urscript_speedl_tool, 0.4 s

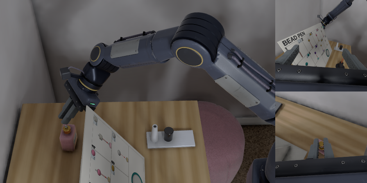R -206 908 677, -57 76 -33, -50 0 87, 12. L 54 753 187, -37 13 92, 93 0 37, 110. Camera 1046, 0 76 65, 100 0 0

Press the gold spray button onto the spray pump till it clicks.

speedl(in_tool([-0.009, -0.001, 0.015, 0.00, 0.00, 0.00]), a=5) # right
rq_move(239) # right
speedl(in_tool([0.000, 0.000, 0.000, 0.00, 0.00, 0.00]), a=5) # left
rq_move(0) # left
